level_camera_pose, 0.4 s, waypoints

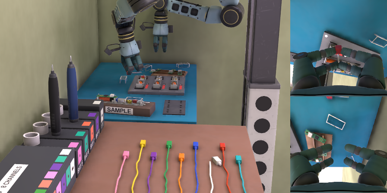R 67 451 2081, 0 100 0, 9 0 100, 24, tips 19 -20 109, 19 20 109, -19 19 109, -19 -20 109. L -42 464 1762, 19 98 6, -30 0 96, 8, tips 19 11 109, 19 -12 109, -19 -6 108, -19 6 108. Base. Camera 526, 0 30 95, 100 0 0
R517613770500600500509500600024t500500500i500500500m500500500r500500500 L490616691519598506470500596008t500500500i500500500m500500500r500500500 B500500500

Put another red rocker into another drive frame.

Rr500501500 L510619715506598520405500530000t500497498i500506496m500503498r500497497
